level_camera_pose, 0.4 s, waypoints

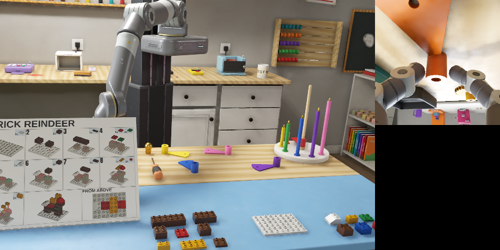R -385 556 1292, -54 84 7, -13 0 -99, 31, tips 0 -29 176, 30 121 160, 0 25 178, -30 121 160. Base. Camera 1311, 1 29 96, 100 -5 0
R404639573446584507487500401031t500500500i500500500m500500500r500500500 B500500500

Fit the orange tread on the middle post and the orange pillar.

R404639573446584507488500401008t500507499i500502498m500491498r500503497
